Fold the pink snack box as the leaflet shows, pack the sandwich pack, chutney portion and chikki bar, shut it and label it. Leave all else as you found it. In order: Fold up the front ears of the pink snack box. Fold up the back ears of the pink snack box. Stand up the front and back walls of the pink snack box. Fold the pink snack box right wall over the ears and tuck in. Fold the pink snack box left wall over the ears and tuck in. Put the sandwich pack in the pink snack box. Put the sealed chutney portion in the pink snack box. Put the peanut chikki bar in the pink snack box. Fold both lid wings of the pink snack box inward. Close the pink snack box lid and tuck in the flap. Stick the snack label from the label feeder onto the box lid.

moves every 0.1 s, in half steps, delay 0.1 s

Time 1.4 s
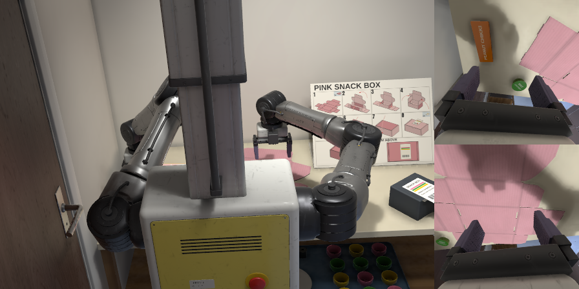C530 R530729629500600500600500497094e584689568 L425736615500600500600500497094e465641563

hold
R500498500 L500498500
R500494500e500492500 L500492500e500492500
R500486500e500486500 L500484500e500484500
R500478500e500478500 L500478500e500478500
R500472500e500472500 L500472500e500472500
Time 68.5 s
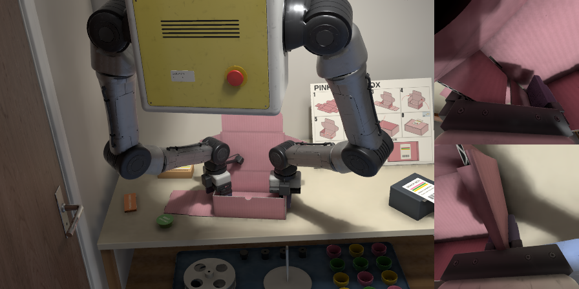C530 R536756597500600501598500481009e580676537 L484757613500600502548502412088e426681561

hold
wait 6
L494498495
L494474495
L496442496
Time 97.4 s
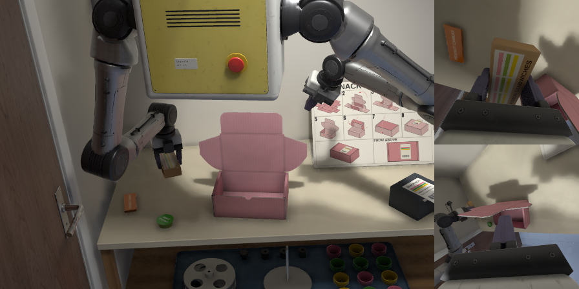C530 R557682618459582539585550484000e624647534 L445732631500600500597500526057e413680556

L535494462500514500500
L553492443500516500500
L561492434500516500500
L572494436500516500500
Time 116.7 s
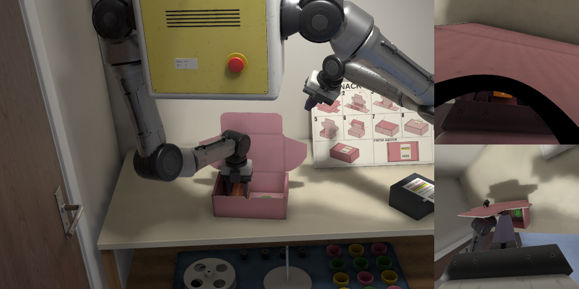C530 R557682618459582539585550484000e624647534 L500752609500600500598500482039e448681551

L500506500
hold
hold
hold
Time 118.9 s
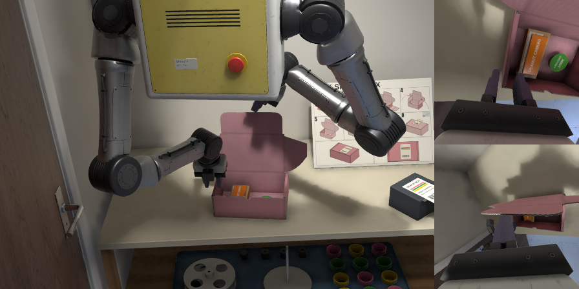C530 R517682623459582539585550484000e592672553 L481734602505595530598500482028e424675529

hold
L500532500500498500500
R499502501 L499564501500498500478
R499516504501500499500 L499566501
R499530507 L499550499
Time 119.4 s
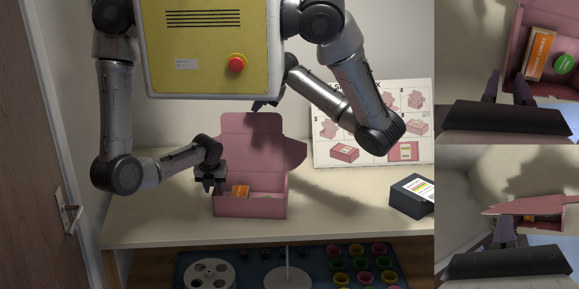C530 R517682623459582539585550484000e592672553 L481743602505595530598500483028e426676531

R499528504 L500528497
R500518500
R500508492
R496506478
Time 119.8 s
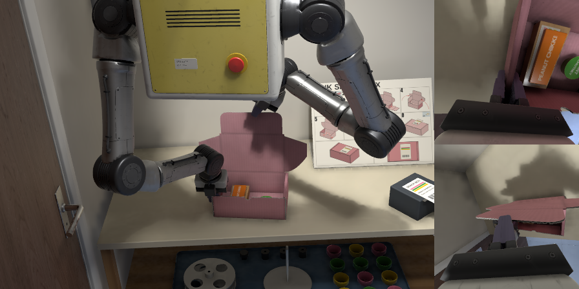C530 R517686624459582540585550485000e592672551 L481748602505595530598500482009e426676532

R491510448
R487514420 L497498500500498500497
R485524404
R485530410
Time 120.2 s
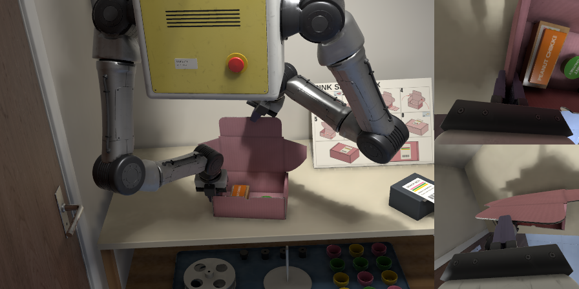C530 R515688612459582540585550485000e592673539 L481748602506595530598500482009e426676532

R491530442
R498524479
R503524506
R505532515
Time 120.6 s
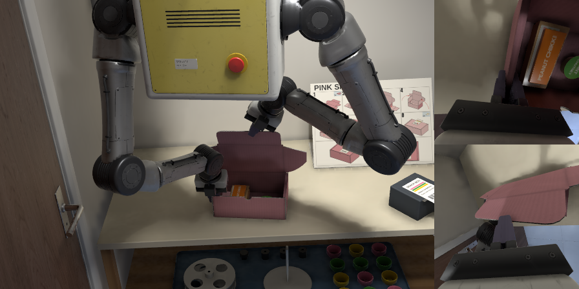C530 R513691602458582540585551485000e592672532 L481748602506595530598500482009e426676532

R505544521499500499500
R505550521 L497500500
R503558517e503498506
R503568514
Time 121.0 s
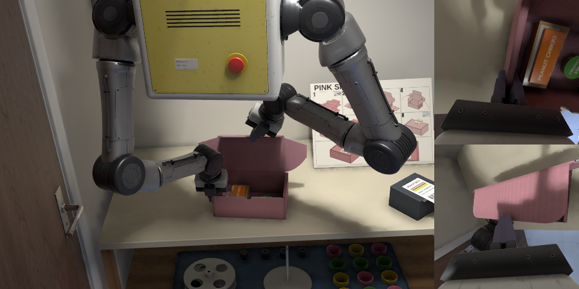C530 R513700606458582539585551485000e592672533 L481748602506595530598500482009e426676532

R505572515
R505572518
R505566521
R505556521
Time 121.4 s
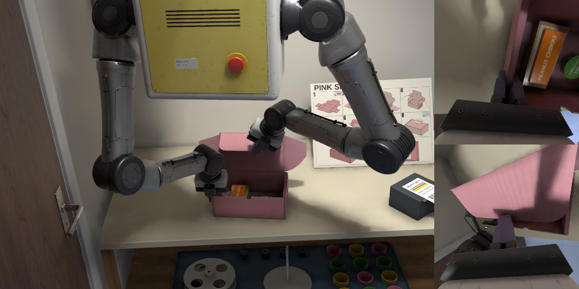C530 R514715609458582539585550485000e591673534 L481748602506595530598500483009e426676532

R505534513
R503508503
R498472487
R496442475
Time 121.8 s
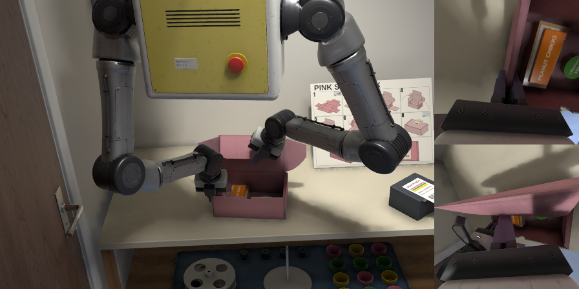C530 R514719611458582539585550485000e591673534 L481748602506595530598500483009e426676532

R495428473
R496426480e511494497
R497430489e510496507
R501438493499500501500
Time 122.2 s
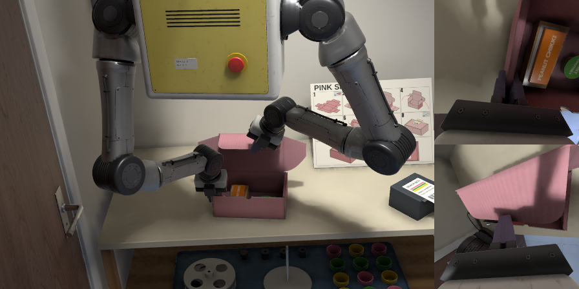C530 R514704605459582539585550485000e593672532 L481748602506595530599500483009e426676531

R521458492493494507500
R546476488488490516540
R573484483484488520540
R587486482484486520540
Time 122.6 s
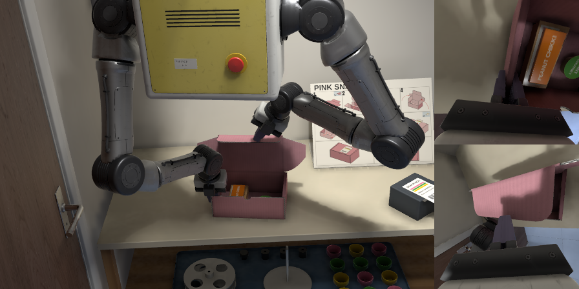C530 R520696603451581532582556486000e605665533 L481748602506595530599500483009e426676531

R594488489484486520540
R595496500484486520540
R593506518484486520540
R586518533484488520540
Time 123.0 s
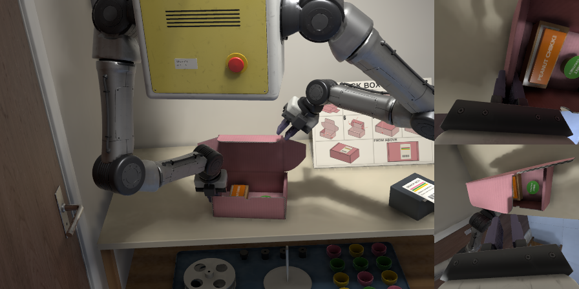C530 R540695602437576517575565487027e624646534 L481748602505595530599500483009e426676531

R578526545484488520540
R567532551482488522540
R542544555482486522540
R513554553484486520535
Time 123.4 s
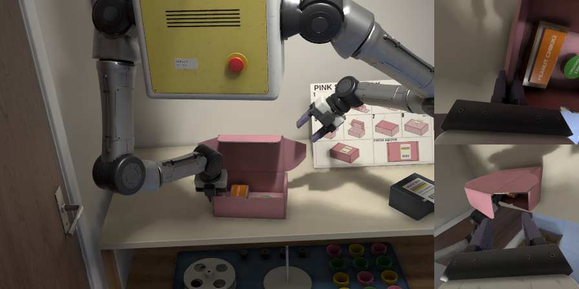C530 R556701612425566502565574484063e624647543 L481748602506595530599500483009e426676531

R485550540484488520500
R473536524484488518500
R479518508490492510500
R493506502
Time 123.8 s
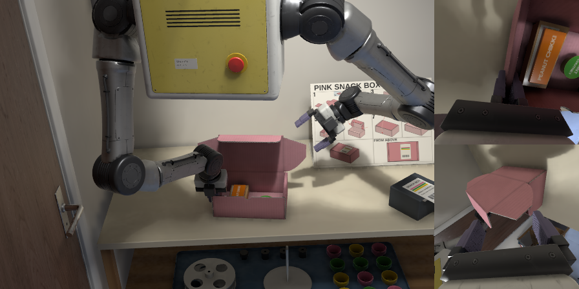C530 R554710619417554488555581481094e615655553 L481748602506595530599500483009e426676532

hold
hold
hold
hold
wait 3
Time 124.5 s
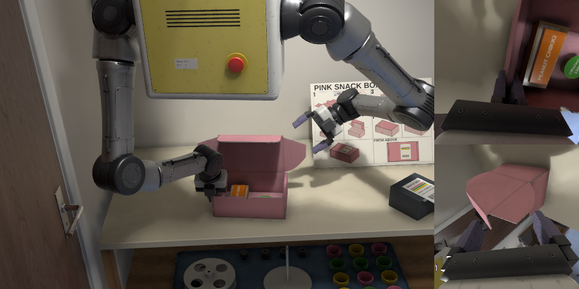C530 R553710619417554487555581481094e615656552 L481748602505595530599500483009e426676531

R499498501
hold
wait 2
R487500502501498499500
R473500502503498500500
